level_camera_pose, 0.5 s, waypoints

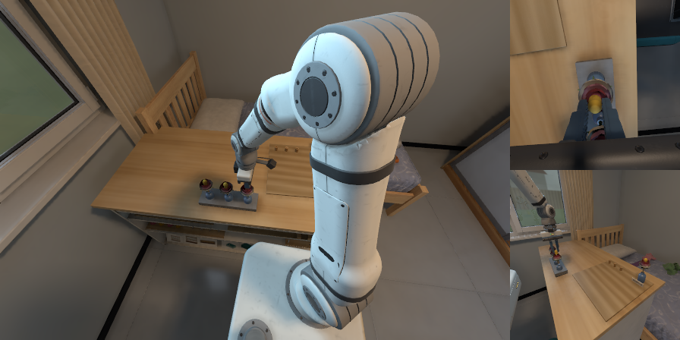R -28 584 386, 0 100 1, -15 1 -99, 17. Base. Camera 757, 0 79 61, 100 0 0
R493646346500600501485501401017 B500500500

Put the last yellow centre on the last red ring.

R492649347500600501485501401000
